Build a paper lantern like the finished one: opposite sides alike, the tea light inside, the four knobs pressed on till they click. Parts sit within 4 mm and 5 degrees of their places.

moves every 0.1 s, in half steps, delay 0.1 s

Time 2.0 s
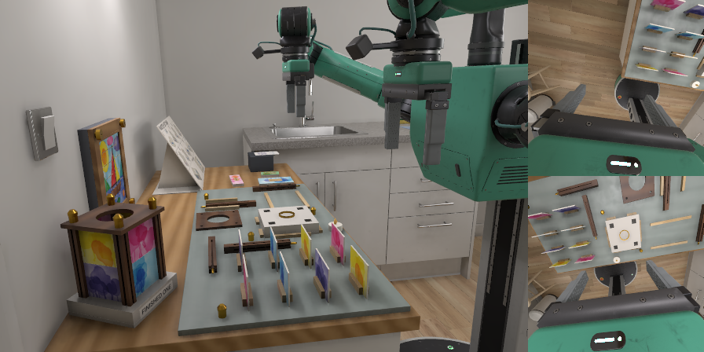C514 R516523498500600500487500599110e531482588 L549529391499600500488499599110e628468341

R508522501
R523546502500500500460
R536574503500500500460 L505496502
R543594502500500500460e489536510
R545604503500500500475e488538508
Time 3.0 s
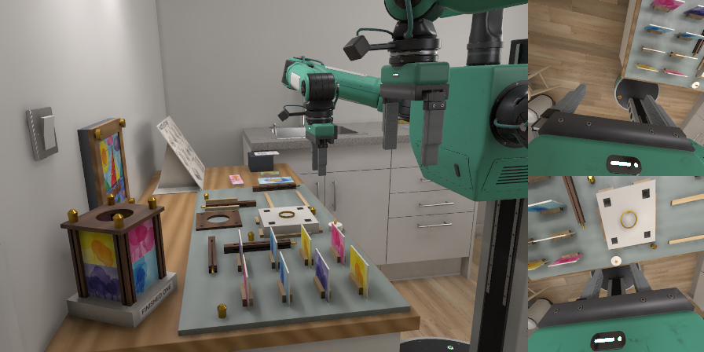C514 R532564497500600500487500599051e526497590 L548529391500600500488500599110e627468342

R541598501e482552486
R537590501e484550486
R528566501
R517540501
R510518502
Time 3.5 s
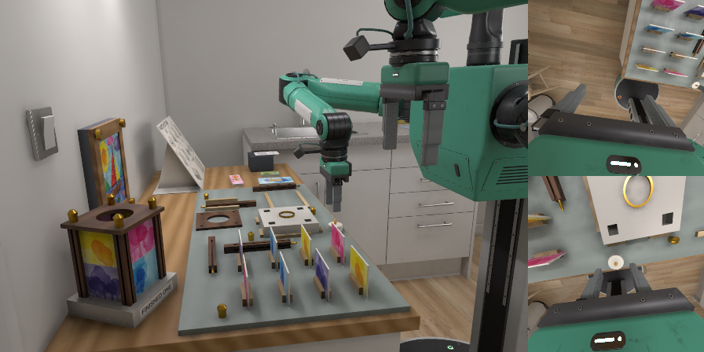C514 R541587497500600500487500599051e522510586 L548529391500600500488500599110e627468342

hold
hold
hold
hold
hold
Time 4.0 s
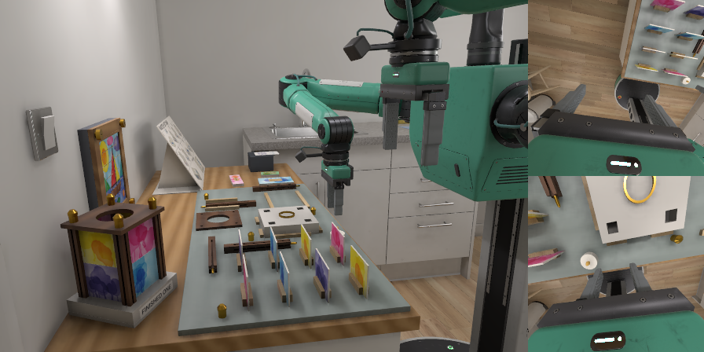C514 R541589497500600500487500599051e521512585 L548529391500600500488500599110e627468342

hold
hold
R500496476
R498494445498498499500
R498494416
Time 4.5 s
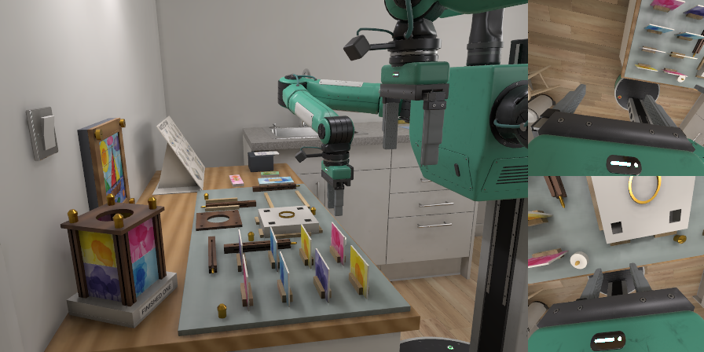C514 R541588495500600500487500599051e521512583 L548529391500600500488500599110e627468342

R496494406e477498404
R498498422499500502500
R498502451
R500502480
hold
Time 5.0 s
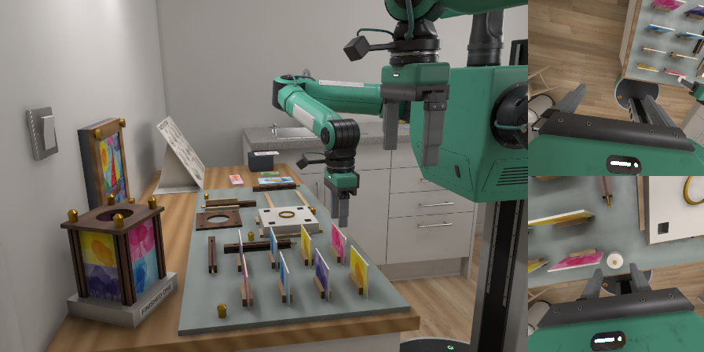C514 R540588474500600499486501599051e516512563 L548529391500600501488499599110e627468342

hold
hold
R502514501
R502530501
R502544501
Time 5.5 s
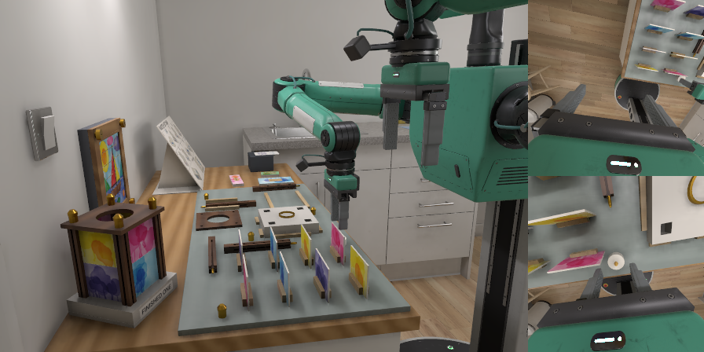C514 R540590474500600499486501599051e515513562 L548529391500600500488499599110e627468342

R501552503
R501542503
R502526501
R502512501
hold
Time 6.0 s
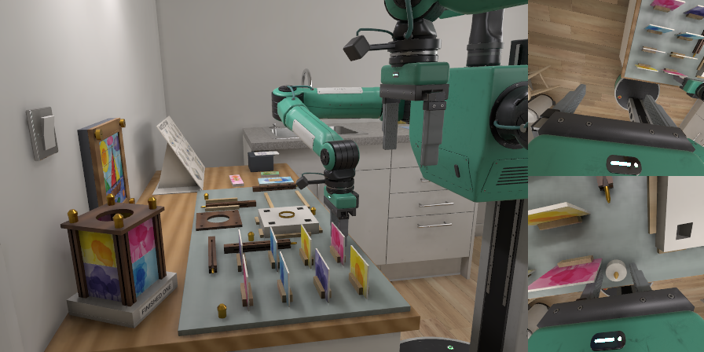C514 R540601474500600499486501599051e515520560 L548529391500600500488500599110e627468342

hold
R501498503500500500460
R501498503500500500460
R502498501500500500460
hold
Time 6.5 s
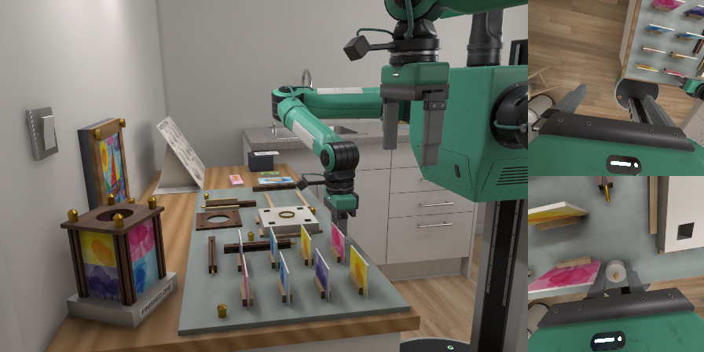C514 R540601474500600499486501599036e515521560 L548529391500600500488499599110e627468342

hold
R501498503
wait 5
R501478503
R501454503
R497428507
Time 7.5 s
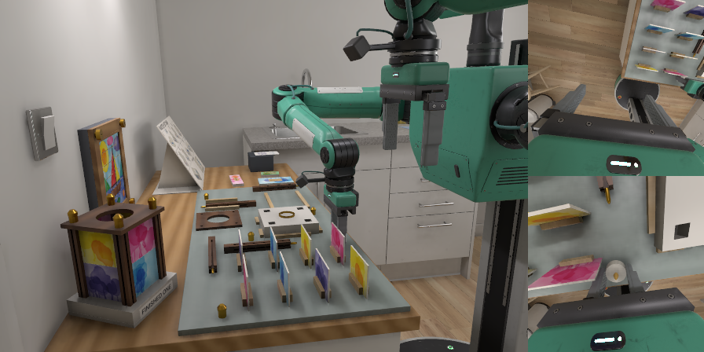C514 R540598474500600499486501599036e515520561 L548529391500600500488500599110e627468342

R488414517e507446527
R469430539e513452550
R450456559e517478571
R438484571e520496583
R433502575
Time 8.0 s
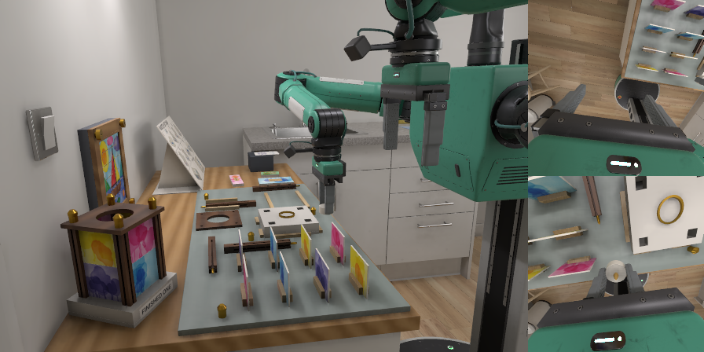C514 R532582483500600499486501599036e518509572 L548529391500600501488499599110e627468342

R433512575
R436514574
R439516569
R446516561
R463516545
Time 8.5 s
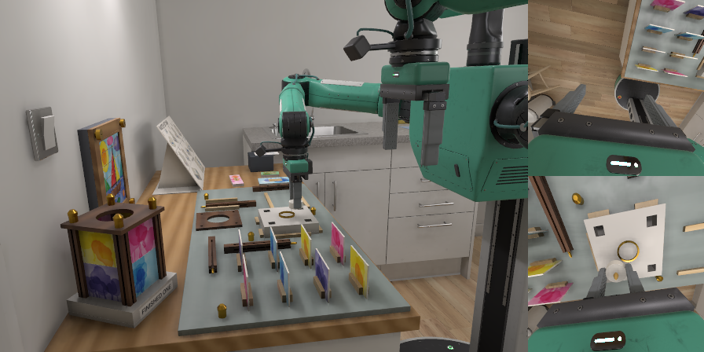C514 R514585503500600499486501599036e524512592 L548529391500600500488499599110e627468342

R479514528
R491508511
hold
hold
R504498502
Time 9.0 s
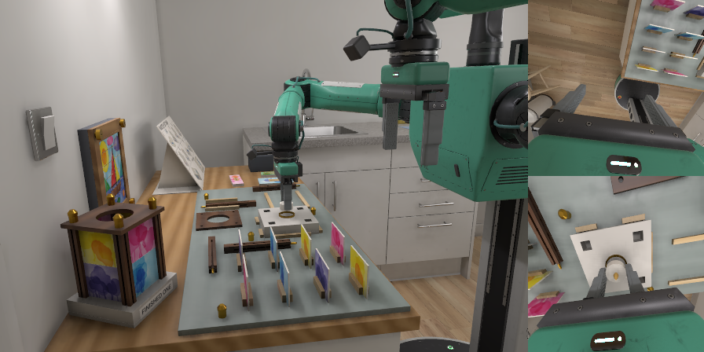C514 R509588507500600499486501599036e527514597 L548529391500600500488500599110e627468342

hold
R502506501
R502512501
R504516502
R504514502e498502499
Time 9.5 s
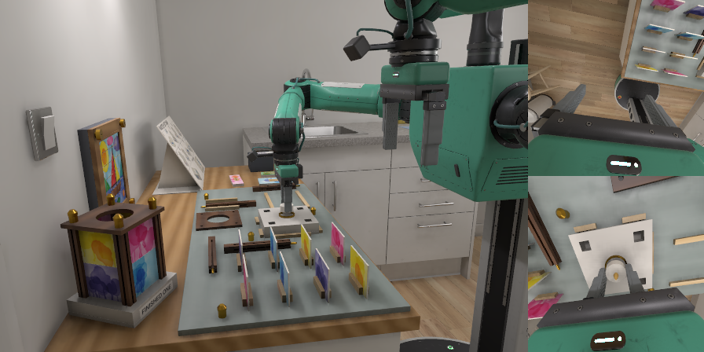C514 R509590507500600499486501599036e526515597 L548529391500600500488500599110e627468342

R502514501
R502512501
hold
hold
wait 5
R504500502500500500515
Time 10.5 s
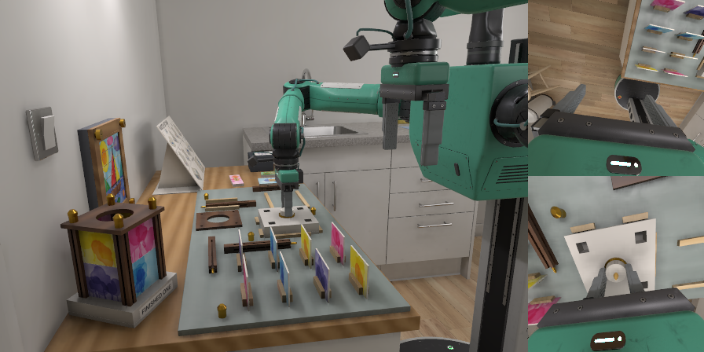C514 R509593507500600499486501599036e526516597 L548529391500600500488500599110e627468341

hold
hold
hold
R502488501
R502472501500504500500
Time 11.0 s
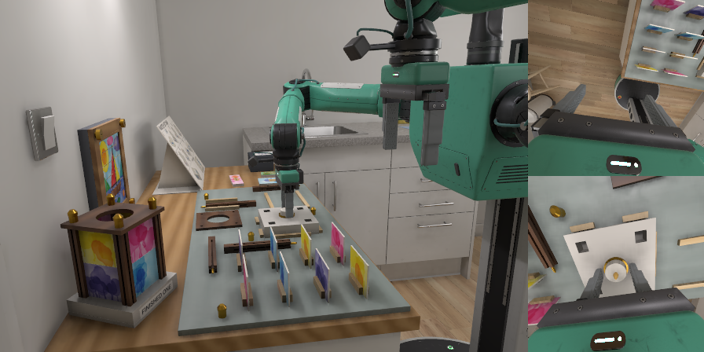C514 R510593508500600499486501599051e526516597 L548529391500600500488500599110e627468341

R502456501499516497500
R502444501500534496500
R503438499501548494500
R502438496500554491500e503470497
R501442492498554490474e503470497
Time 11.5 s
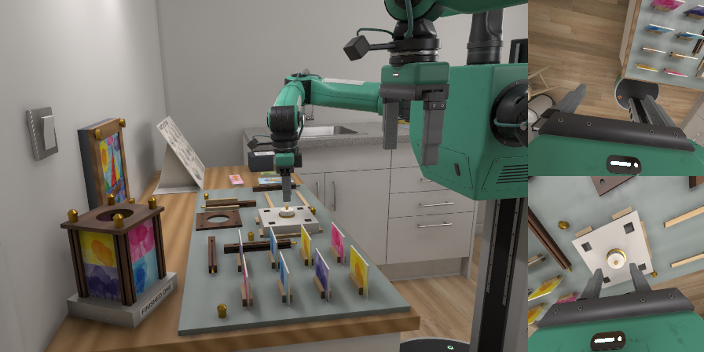C514 R510580507504600499514501599051e527511597 L548529391500600500488500599110e627468341

R503446488497554492500
R500450485497554492500
R500456480495554491500
R499462478494554493500
R498466475494556495500
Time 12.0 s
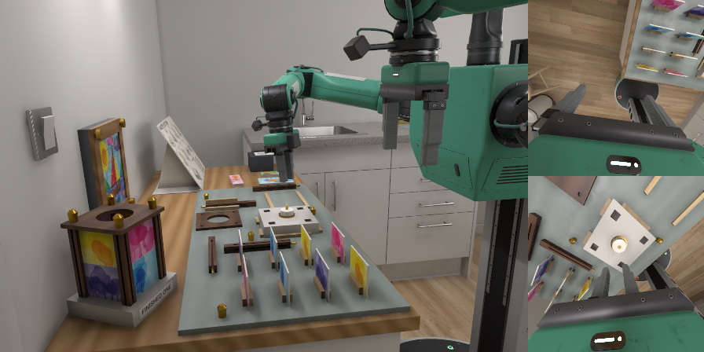C514 R510567503510599492561501579025e528504597 L548529391500600500488500599110e627468342

R498468471494556495500e499482488
R495472467494554495500e498480486
R494478464494554495500e496486485
R493482462491554496500e495492487
R494486460490554498500e496486485
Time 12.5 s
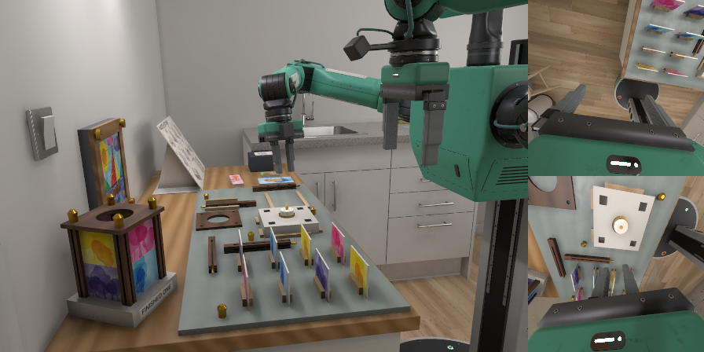C514 R508559494508598481592500538025e528500594 L548529391500600500488500599110e627468342

R492488459492556499500e494486480
R492490459492556499500e493486477
R492492459491554500500
R491496461490554502500
R491500465490556502500
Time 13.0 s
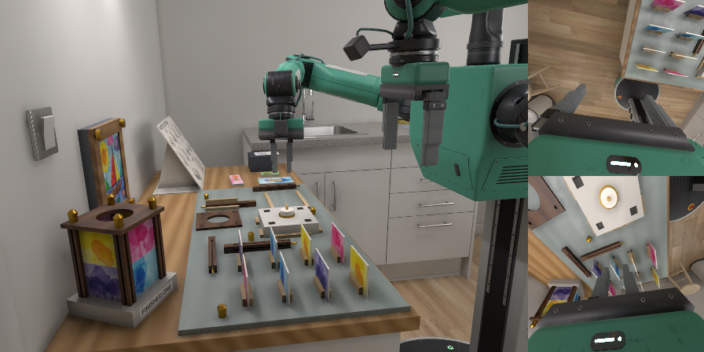C514 R506557482497596472599500488025e526496589 L548529391500600500488500599110e627468342

R492506470492556503500
R493510473492554503500
R494516475491554505500
R492522479493556506500e493482462
R492530483493556506500e493484457
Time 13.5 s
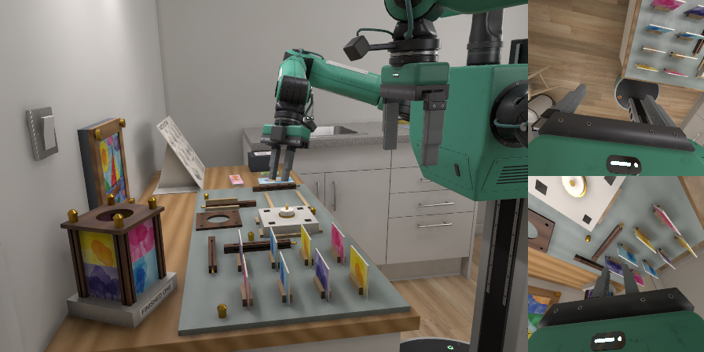C514 R503560474479593471580500441025e524492582 L548529391500600500488500599110e627468342

R495534487495556506500
R495540491495556506500
R495546496494556508500
R496552500496554509500
R498554504497552507500
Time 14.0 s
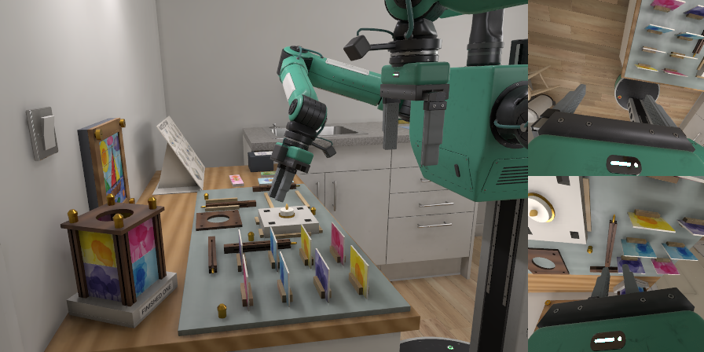C514 R501570471462591481545499411025e522490569 L548529391500600500488500599110e627468342

R500550504498542505500
R500540504498528505500e491518467
R500524504498514504500e495510478
R501508503e497506492
hold
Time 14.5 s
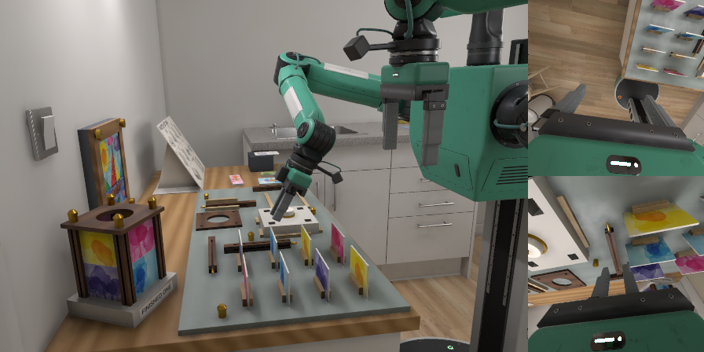C514 R500582471453588493514499401025e518496559 L548529391500600500488500599110e627468342

hold
hold
R485504500
R468516499503500499500
R457538498
R459558499
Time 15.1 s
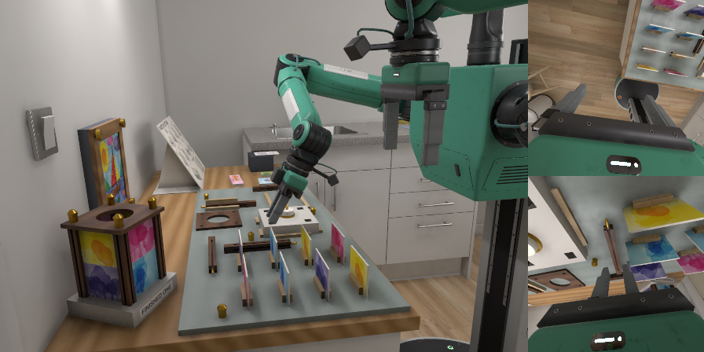C514 R497584471454588493514500401025e518497559 L548529391500600500488500599110e627468342

R476562500
R493556501e493536482
R502542501
R504528502
R503514503
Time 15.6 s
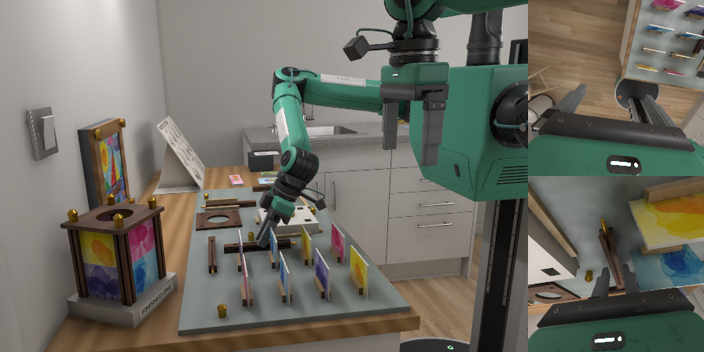C514 R491599470454589494514500401025e516507556 L548529391500600500488500599110e627468342

hold
hold
R502498501500500500476
hold
hold
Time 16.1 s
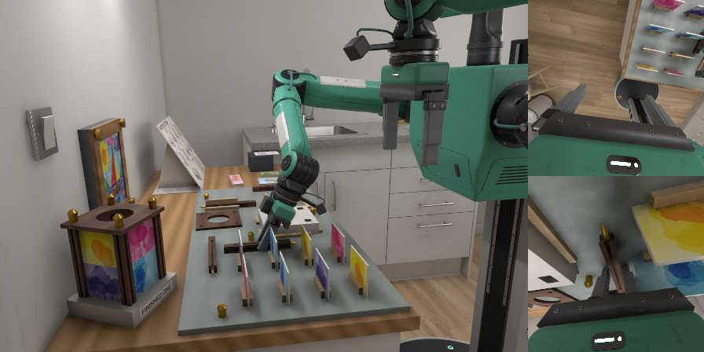C514 R491601470454588494514500401018e515509555 L548529391500600500488500599110e627468342

hold
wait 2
R504480502500502500500
R503460503500506496500
R505440509500516485500
R510428513501528472500e507464508
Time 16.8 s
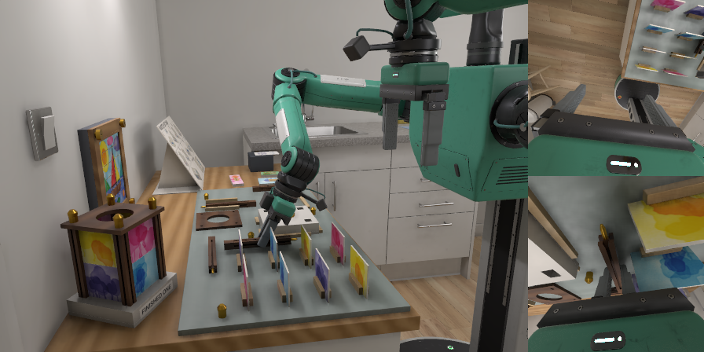C514 R491597470455589495512500401017e516506556 L548529391500600500488500599110e627468342

R518430523500534465500
R525438533497536462500
R531448544495538463500
R531456549493538462500
R534462552490538463500
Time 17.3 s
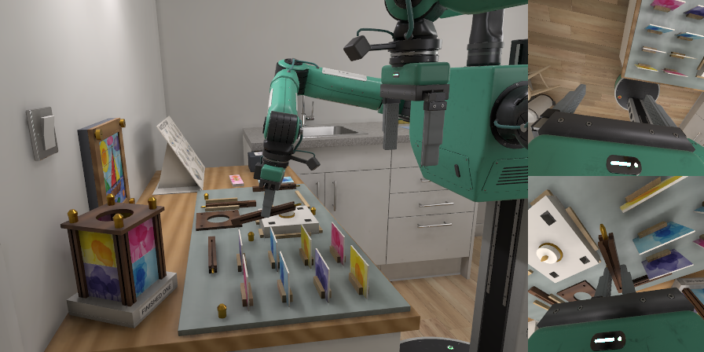C514 R496581477484599503481499402017e518500564 L548529391500600501488499599110e627468342

R535466555488538464500
R536468556485538465500
R536470558482538466500
R536472558480538467500
R537474558477538468500
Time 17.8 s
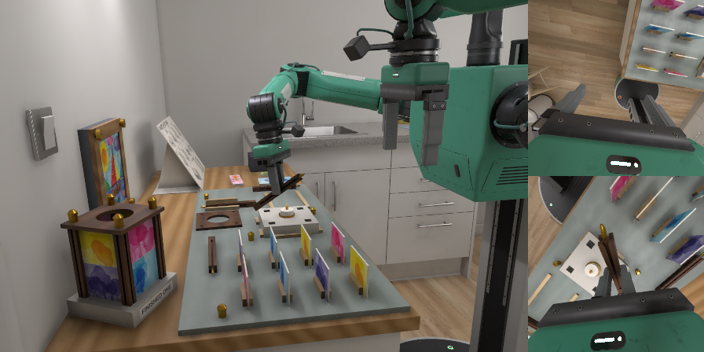C514 R505571491516598490448500415017e523503585 L548529391500600501488499599110e627468342

R536474558474538471500
R532472556473538473500e558524600
R533474554472538474500
R531476553469536475500
R527478552468536479500
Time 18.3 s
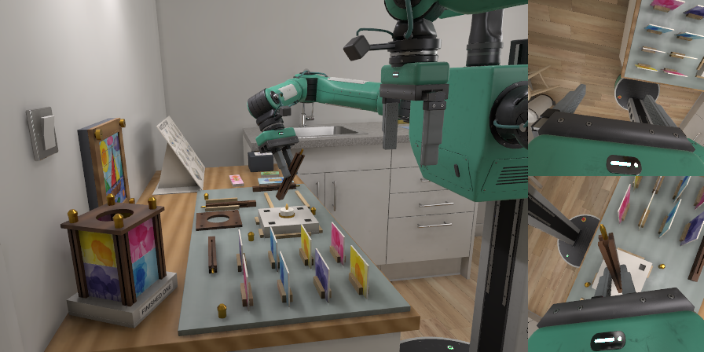C514 R514564506532585458421500439017e537510612 L548529391500600501488499599110e628468342

R524480550466538483500
R523486546465538484500
R521494542464536486500
R513514530466534489500
R507530518471532491500
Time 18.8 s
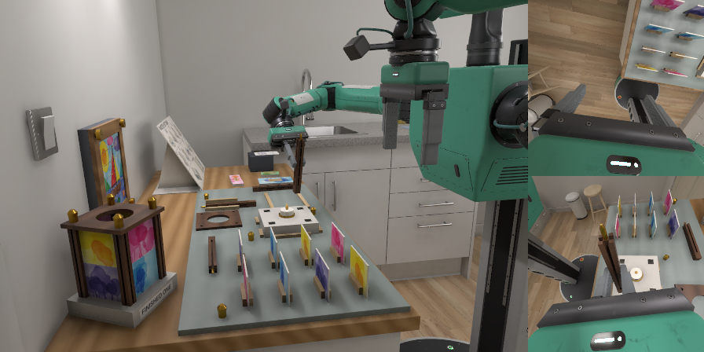C514 R520560519524561424405500470017e562520635 L548529391500600500488500599110e627468342

R503536508480522495500
R501532503489510500500
R501518498496504500500
hold
hold
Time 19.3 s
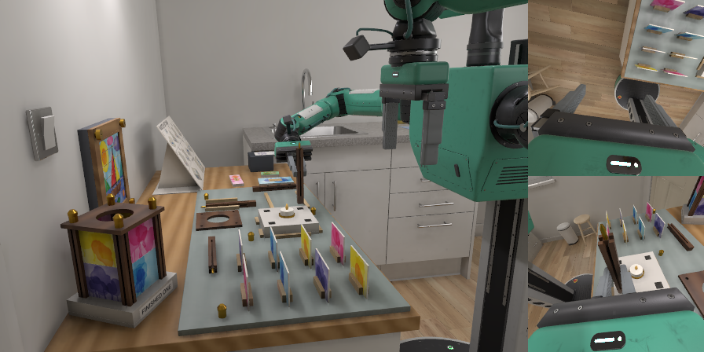C514 R520568521511546412401500487017e572526640 L548529391500600500488500599110e627468342

hold
hold
hold
R501498498
hold
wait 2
